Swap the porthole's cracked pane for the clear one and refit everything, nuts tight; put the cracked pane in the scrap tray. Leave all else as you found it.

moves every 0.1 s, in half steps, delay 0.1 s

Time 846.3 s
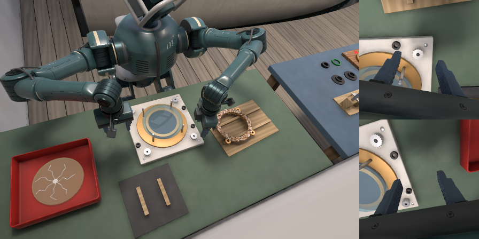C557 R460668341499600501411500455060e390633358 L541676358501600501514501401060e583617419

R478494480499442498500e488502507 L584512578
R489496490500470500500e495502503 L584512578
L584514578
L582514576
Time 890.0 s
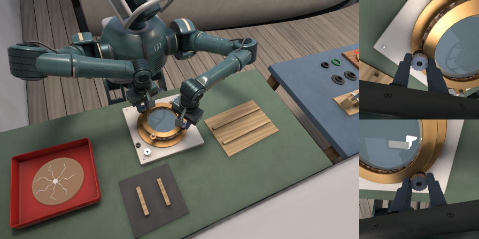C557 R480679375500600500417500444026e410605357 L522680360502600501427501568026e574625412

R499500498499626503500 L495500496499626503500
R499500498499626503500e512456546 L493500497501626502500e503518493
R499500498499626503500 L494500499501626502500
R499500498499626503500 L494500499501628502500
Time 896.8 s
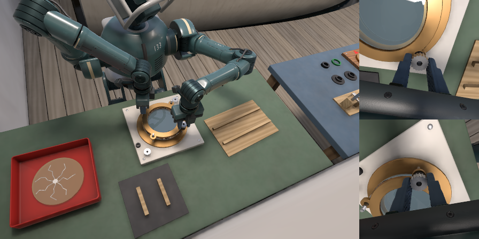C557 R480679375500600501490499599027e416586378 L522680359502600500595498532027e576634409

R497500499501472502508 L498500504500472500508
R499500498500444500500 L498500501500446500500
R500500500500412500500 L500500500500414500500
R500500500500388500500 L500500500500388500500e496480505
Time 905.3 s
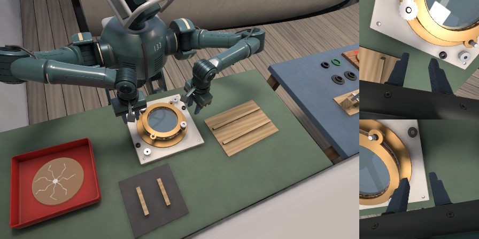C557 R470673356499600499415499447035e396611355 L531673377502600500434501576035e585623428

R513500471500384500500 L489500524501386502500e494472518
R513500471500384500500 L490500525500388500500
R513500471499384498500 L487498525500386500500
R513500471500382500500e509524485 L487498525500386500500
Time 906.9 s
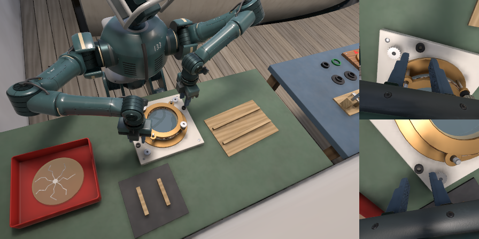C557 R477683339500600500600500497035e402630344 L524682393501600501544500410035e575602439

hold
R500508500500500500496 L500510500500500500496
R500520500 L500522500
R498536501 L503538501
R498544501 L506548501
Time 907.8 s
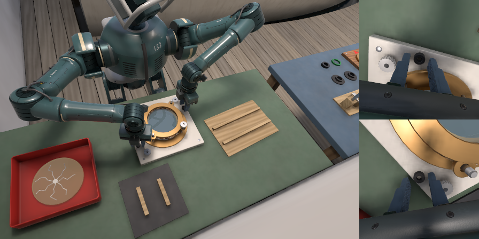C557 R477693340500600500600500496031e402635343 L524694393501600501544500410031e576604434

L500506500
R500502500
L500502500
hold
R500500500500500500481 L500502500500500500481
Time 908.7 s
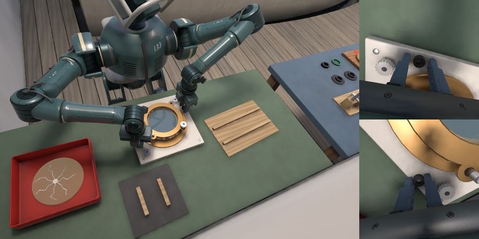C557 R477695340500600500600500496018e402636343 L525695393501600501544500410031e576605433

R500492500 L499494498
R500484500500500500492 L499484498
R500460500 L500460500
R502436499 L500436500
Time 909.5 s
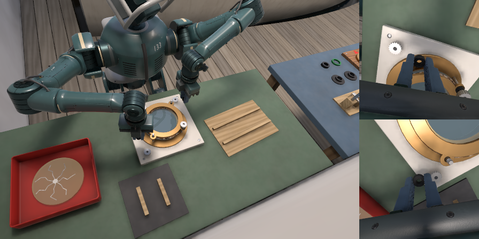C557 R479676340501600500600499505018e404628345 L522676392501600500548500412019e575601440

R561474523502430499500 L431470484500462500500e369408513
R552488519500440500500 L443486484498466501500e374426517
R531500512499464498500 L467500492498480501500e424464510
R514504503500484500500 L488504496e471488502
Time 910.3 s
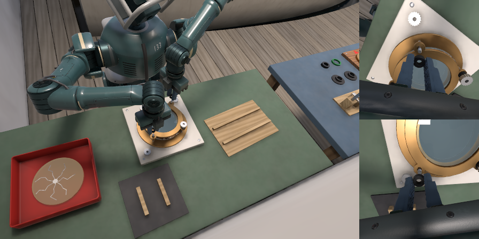C557 R492671345500600501586499552018e417626344 L509672389501600500569499428019e548583443

L500502500
R500508500 L501508502
R503516501 L501516502
R503524501 L504526502
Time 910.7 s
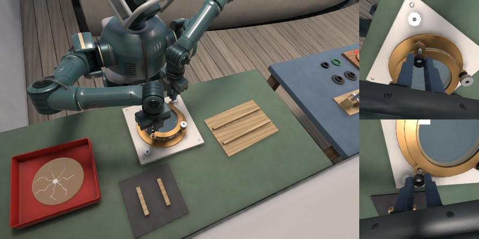C557 R491672345500600501586499552018e417626344 L509673389501600500569499428019e548583442

R503528501 L504530502e489500490
R500528500 L504530502e486498490
R500524500 L500524500e488498491
R500520500 L500520500
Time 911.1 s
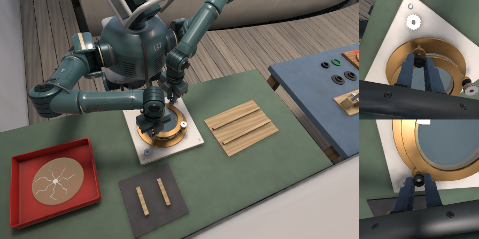C557 R492677345500600501586499552018e417629343 L510678390501600500569499428019e547583440

R500518500 L500518500
R500514500 L500514500
R500508500 L500508500
R500504500 L500504500
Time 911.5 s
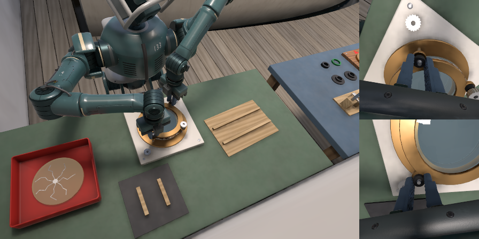C557 R492681345500600501586499552018e417631343 L510682390501600500569499428019e545583438

hold
hold
hold
R500504500 L500504500
R500508500 L500508500
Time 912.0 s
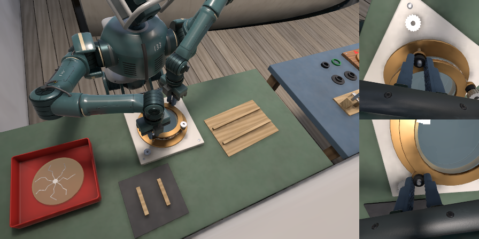C557 R492681345500600501586499552018e417631343 L510682390501600500569499428019e545583438

R500508500 L500508500
hold
hold
hold
R500500500500500500520 L500502500500500500519
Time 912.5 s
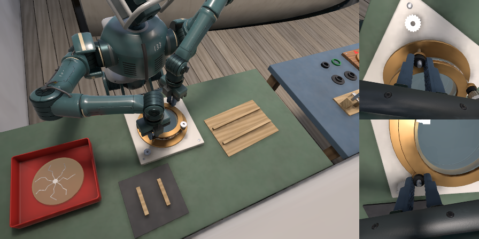C557 R492682345500600501586499552018e417631342 L510683390501600500569499428019e545583438

L500500500
R500498500
hold
hold
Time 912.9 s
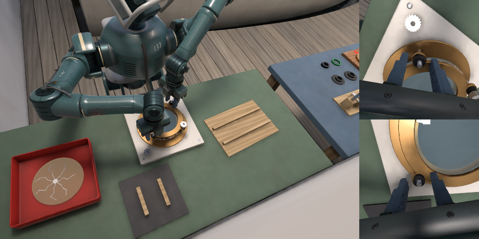C557 R492682345500600501586499552038e417631342 L510683390501600500569499428038e545583438

hold
R500494500 L500494500
R500484500 L500484500
R495474489500514500500 L504474510500506500500
R488468470500538500500 L511470529500520500500
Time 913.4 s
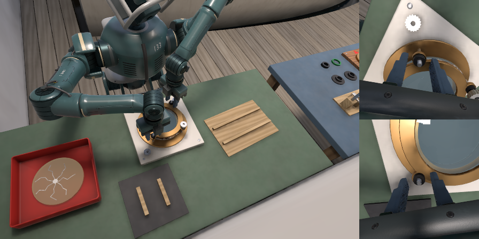C557 R492681345500600501586499552038e417631343 L510682390501600500569499428038e545583438

R481480451500562500500 L520480547500532500500
R475504440500578500500e478494502 L524502561500542500500
R479526447500568500500 L519522554502538499500e554520523
R487534468500540500500 L511530533502522499500e538520497
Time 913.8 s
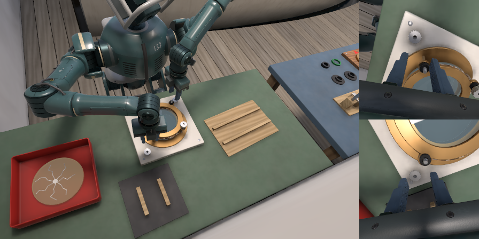C557 R488677336501600501599499515038e414629343 L513678398501600500553500415038e553584447

R494530487500516500500 L506526513500508500500
R498516497 L502514503500502500500
hold
hold
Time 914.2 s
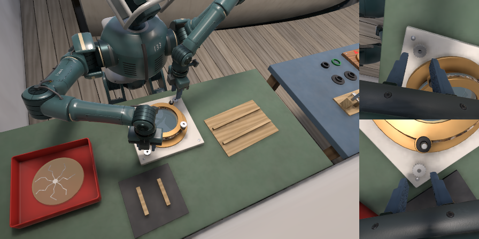C557 R486683332501600501600499496038e412631343 L515683403501600500544500410038e558586447

hold
R501508502 L499508498
R501520502 L499520498
R500536500 L499536498
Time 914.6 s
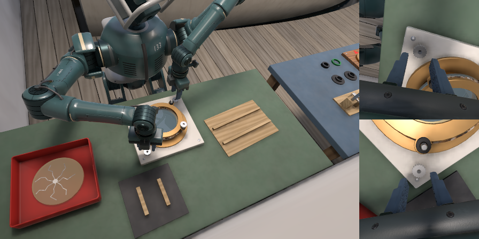C557 R487684332501600500600499496038e412631343 L515684403501600501544500410038e558586446

R499544498 L501546497
R498542501 L502544499
R500534500 L500536500
R500522500 L498524501
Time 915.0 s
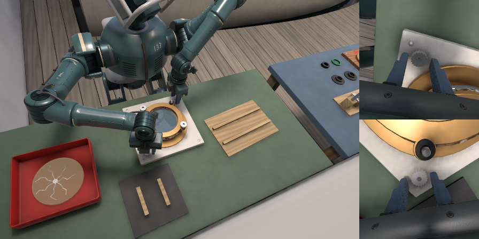C557 R486692332501600500600499496038e412635342 L515693402501600501544500410038e555587440

R500514500 L500516500
R500506500
L500502500
hold
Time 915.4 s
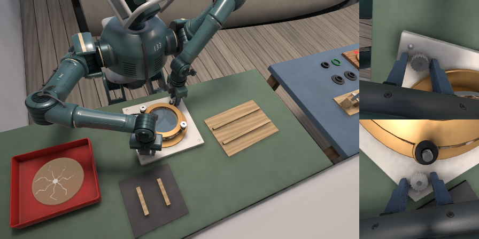C557 R486695332501600500600499496038e412636341 L515695402501600501544500410038e553587437

R500500500
R500500500500500500481 L500500500500502500481
R501498502
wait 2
R500498500 L502498499
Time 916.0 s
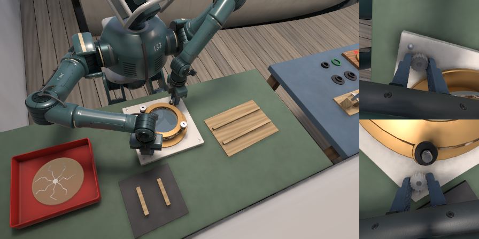C557 R487694332501600500600499496026e412636341 L515695402501600501543500410027e553587437

R500494500 L502490499
R500484500500500500490 L500478500
R500462500 L498450501
R501440502500498500500 L498424497500496500500
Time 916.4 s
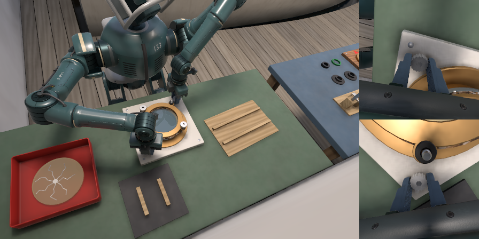C557 R487692332501600500600499496026e412636341 L515692402501600501543500410027e554587439

R503424508500492500500 L493416481500486500500
R505426516500480500500e509462511 L485430465500474500500
R513446532500454500500 L478460445500462500500
R522470550500434500500 L474488439500456500500
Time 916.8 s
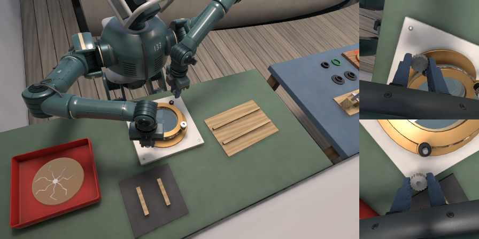C557 R487678334501600500600499507026e413630343 L513677397501600500555500416027e556585446

R521492553500432500500 L481504455500468500500e452490469
R517502543500442500500 L492508479e470492486
R510506524500466500500 L500504496498496501500
R505508511500486500500
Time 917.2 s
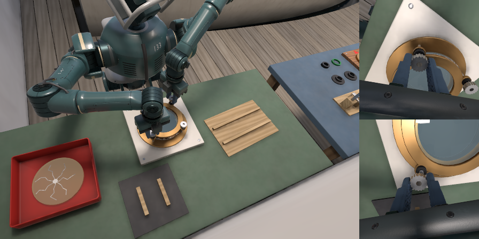C557 R491676344501600500587499549026e417628343 L509677390502600501569499428027e547583440

hold
hold
L500500500
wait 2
R502500499
R502502499 L500502500
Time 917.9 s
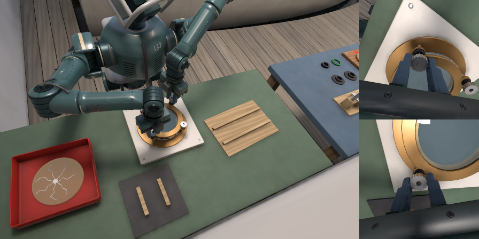C557 R492677345501600500586499552026e417629343 L510677390501600500570500428027e547583440

R502506499 L500506500
R500510500 L500510500
R500512500 L500512500
R500512500 L500512500
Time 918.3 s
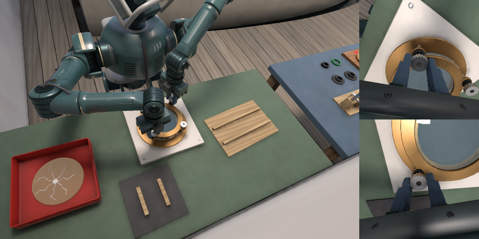C557 R492678345501600501586499551026e417630343 L509679390501600500570500428027e546583440

hold
hold
hold
R502502499500526500500 L500502500500526500490
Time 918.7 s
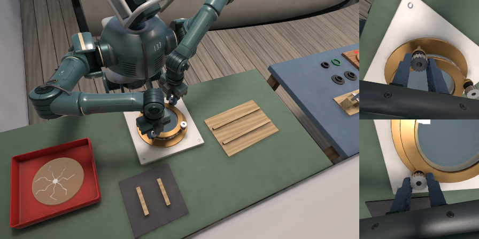C557 R492679345500600500586499551026e417630343 L510680390501600500570499428027e546583439

R502502499500556500500 L500502500500556500500
R502504499500590500500e497482507 L500502500500590500500
R502504499500612500500 L500500500500612500500
R502504499500622500500 L500500500500622500500
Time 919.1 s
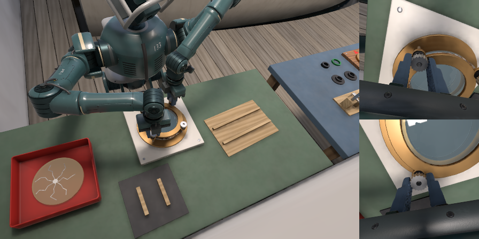C557 R492679345501600500598499518026e417628343 L509680390501600501540500408027e552586437

R502504499500626500500 L500500500500624500500
R502502499501628502500e504474510 L500500500500624500500
R503502498501626502500 L500500500500624500500
R503502498498626501500 L502500499500624500500e536540478
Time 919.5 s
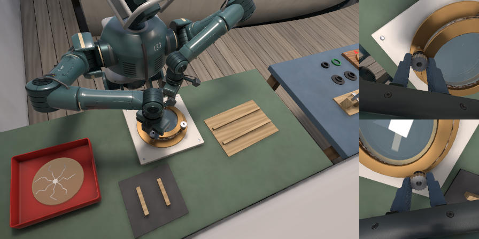C557 R491679345501600500577499436026e417624345 L509680390501600501454501411027e563595431

R503502498498628501500 L502500499500626500500
R505502497498628501500e507470515 L499500498500626500500
R505502497500628500500 L499500498500626500500
R504502495500628500500 L499500498500624500500
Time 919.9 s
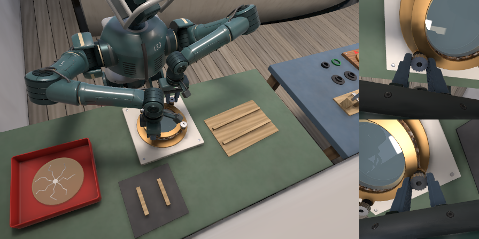C557 R491679345500600500499500400026e417619347 L510680390501600501402502480027e570604427

R504502495498628501500e509470518 L499500498500624500500e519536481
R504502495498628501500 L499500498500626500500
R504502495497628499500 L499500498501626502500
R503504493497628502500e512466523 L497498499501626502500e513534483
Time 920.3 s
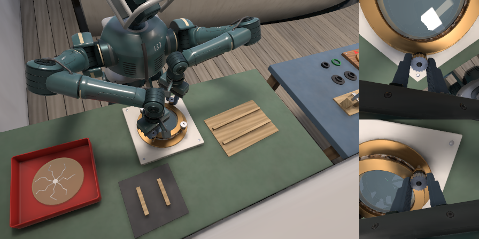C557 R491679345499600500421500438026e418613351 L510680390502600501422501563027e575612422

R503504493497626502500 L497498499501626502500
R503502493497628502500 L497498499501626502500
R503502493498628501500 L497498499501626502500e508532486
R501502494498628501500 L497498502501626502500
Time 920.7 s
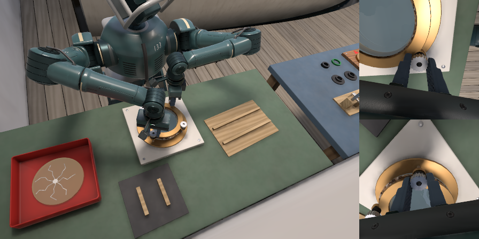C557 R492679345500600501402499522026e420606355 L510680389502600501501499600027e578620419

R501504494498628504500e524464535 L497498502501626502500
R501504494498628504500 L497498502501626502500
R500504496499620503500 L497498502501618502500e504526488
R500504496498576501500 L498498504501576502500
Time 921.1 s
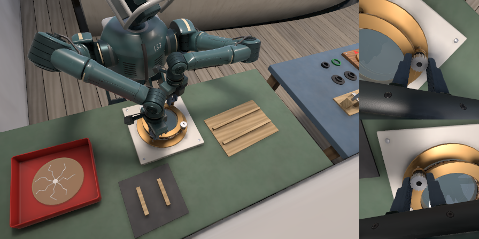C557 R492679345500600501457499590026e424599362 L510680389502600500578498562027e579627416

R500502496498532501500
hold
L499498503503500501500
R500502496500500500500
